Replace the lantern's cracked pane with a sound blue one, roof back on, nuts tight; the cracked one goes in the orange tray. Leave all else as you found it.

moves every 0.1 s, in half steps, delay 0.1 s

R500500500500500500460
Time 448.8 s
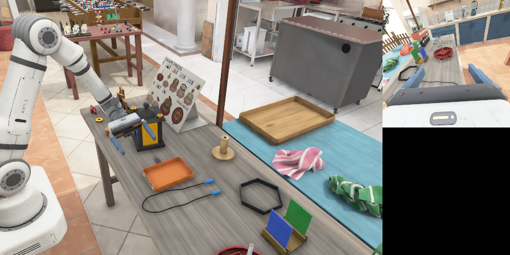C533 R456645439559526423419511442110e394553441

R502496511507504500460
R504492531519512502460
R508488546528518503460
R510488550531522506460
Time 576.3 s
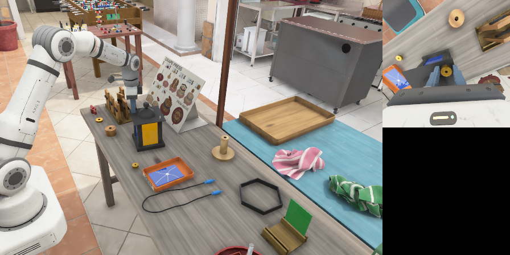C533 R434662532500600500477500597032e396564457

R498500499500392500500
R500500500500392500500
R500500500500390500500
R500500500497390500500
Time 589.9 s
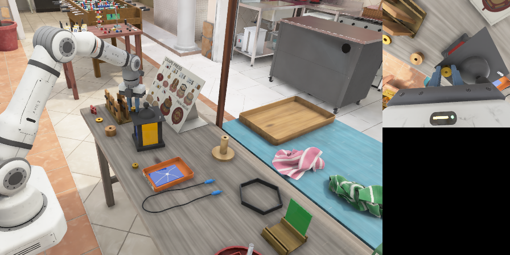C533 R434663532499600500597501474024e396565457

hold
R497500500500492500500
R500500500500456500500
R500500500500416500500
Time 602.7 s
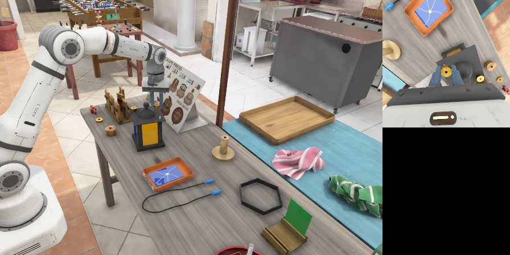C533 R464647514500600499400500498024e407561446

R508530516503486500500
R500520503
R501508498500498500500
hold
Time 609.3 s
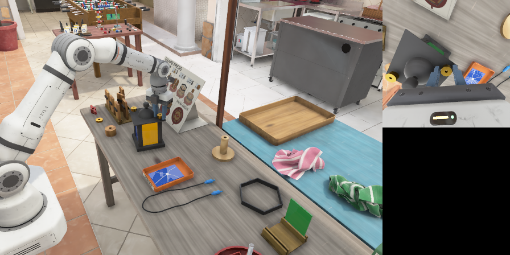C533 R466662518500600500588501453032e411568452

R500500500500398500500
R500500500499392502500
R500500500499392502500
R500500500499392502500
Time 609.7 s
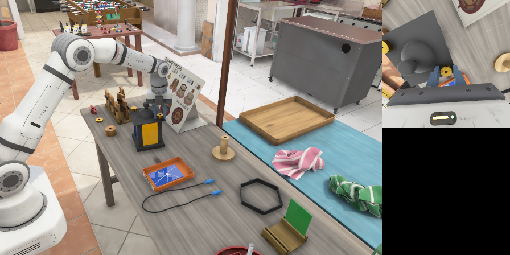C533 R466662517500600500599500516032e411568452

R500498500500392500500
R500498500500390500500
R500498500499390502500
R500500500499392502500
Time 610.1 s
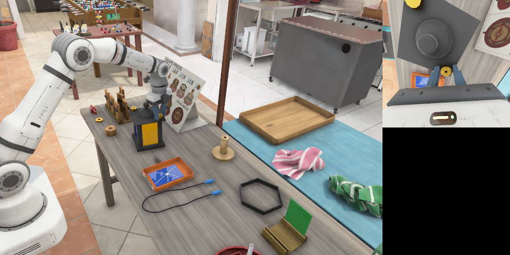C533 R466662517500600500558500581032e411568452

R500500500499392502500
R498500499499392502500
R498500499499392502500
R500500500500392500500
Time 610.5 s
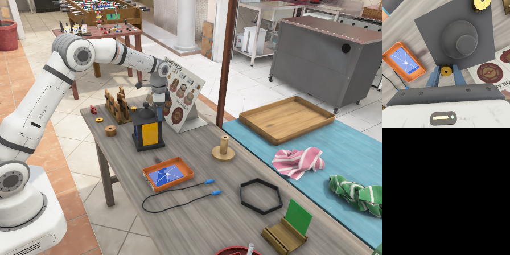C533 R466662517500600500484500599032e411568452

R500500500500390500500
R500498500499390502500
R500500500499392502500
R500500500499392502500
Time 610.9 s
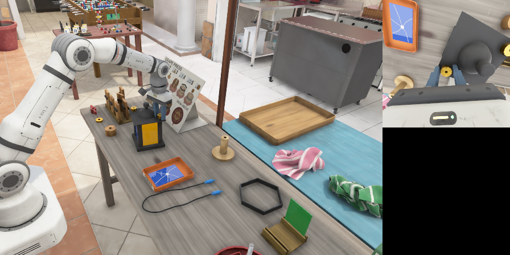C533 R466662517500600500418500558032e411568452

R498498499500392500500
R500498500500392500500
R500500500500392500500
R500500500499392502500
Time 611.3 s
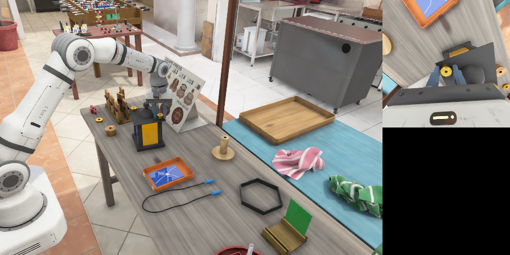C533 R466662518500600500401500484032e411568452

R500500500499390502500
R500500500500390500500
R500500500500392500500
R500498500500392500500
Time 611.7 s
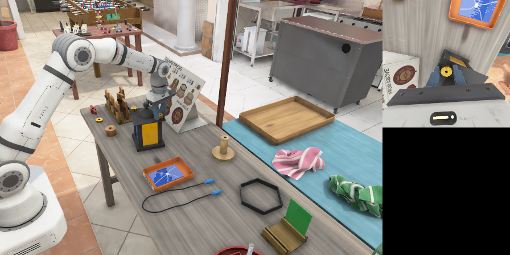C533 R466662518500600500442500418032e411568452

R500498500499392502500
R500500500499394502500
R500500500500426500500
R498500499500468500500
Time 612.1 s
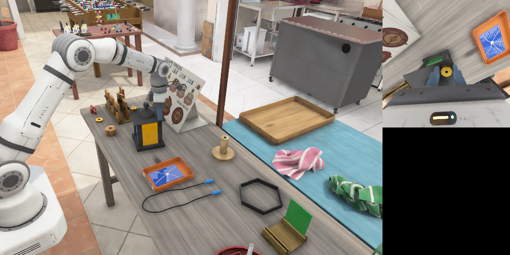C533 R466662518500600500516500401032e411568452

R498498499
hold
R500500500500500500468
hold
hold
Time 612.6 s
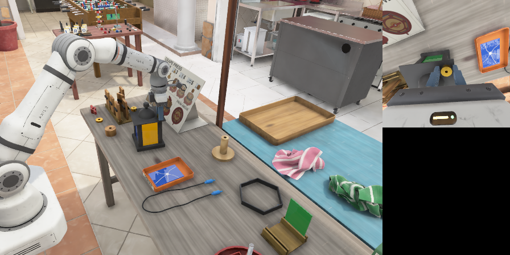C533 R466662518500600500530500405032e411568452

hold
hold
hold
R500498500500504500500
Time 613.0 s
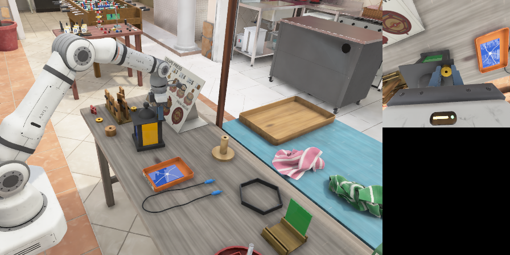C533 R466662517500600500530500405024e411568452

R500498500501536498500
R500498500501578498500
R500498500501602498500
R500498500501608498500
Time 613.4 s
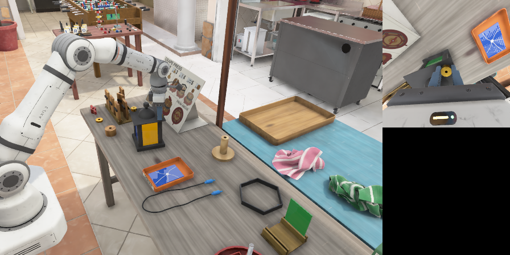C533 R466662517500600500494500400024e411568452

R500498500501608498500
R500498500501608498500
R500498500501608498500
R500498500501610498500
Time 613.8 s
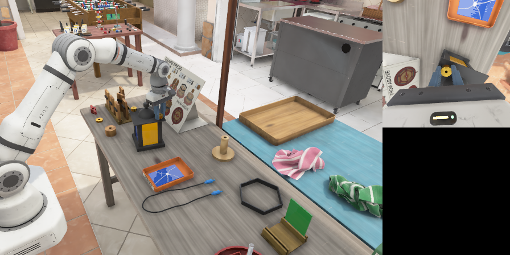C533 R466662517500600500425500433024e411568452

R500498500501610498500
R500498500501608498500
R500498500500608497500
R500498500500608497500
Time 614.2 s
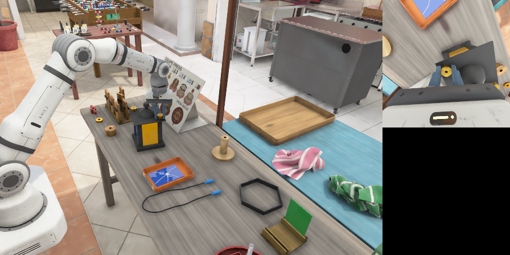C533 R466662517499600500400499506024e411568452

R500498500500608497500
R500498500501610498500
R500498500500610497500
R500500500500608497500
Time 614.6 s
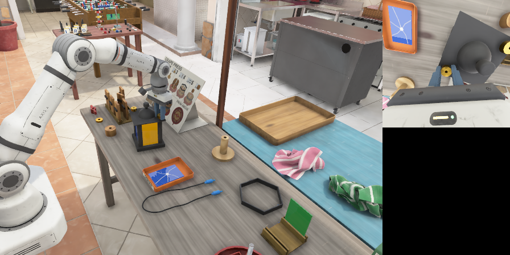C533 R466662517499600500434499575024e412568452

R500500500500608497500
R500500500500610497500
R500500500500610497500
R500500500500608497500
